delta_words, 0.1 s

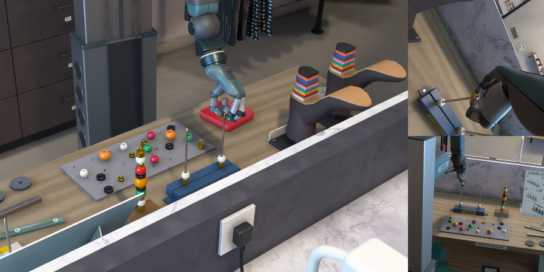R 82 878 1443, -19 96 -21, 75 0 -67, 4, tips 17 33 106, 18 59 107, 6 44 67. Base. Camera 1048, 2 54 84, 100 -4 0

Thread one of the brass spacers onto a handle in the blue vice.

R down 5 away 1 tipaway 3 cw 5 tipright 3 close 2t500501500i500498499m500500500 B500500500
